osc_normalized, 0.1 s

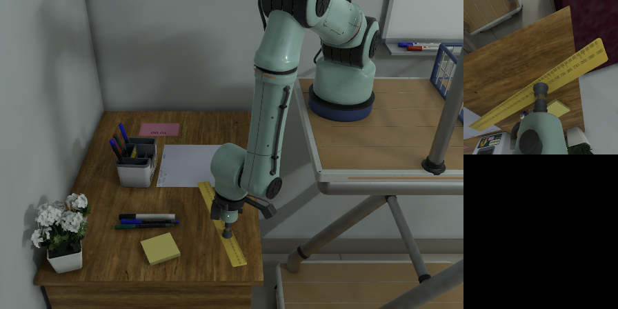R 564 267 60, 7 5 -100, 13 99 5, 0. Camera 565 1062 868, -1 -81 -59, -100 1 1

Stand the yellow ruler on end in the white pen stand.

[0.051, -0.029, 0.066, 0.052, -0.070, -0.084, 1.00]
